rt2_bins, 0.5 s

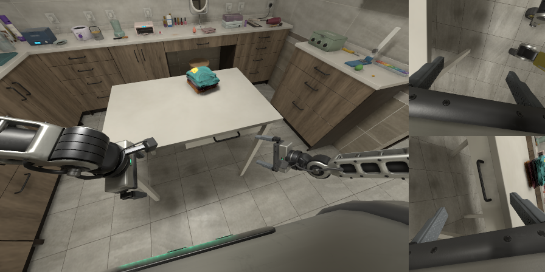R 371 -312 843, 72 46 -51, 56 4 83, 110. L 312 138 950, 18 -8 -98, -98 -5 -18, 110. Base. Head -12 52. Camera 113 -16 1344, 60 -13 -79, -21 -98 0

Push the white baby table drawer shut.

0 112 120 135 128 129 128 0 128 128 128 128 128 128 0 128 128 128 128 128
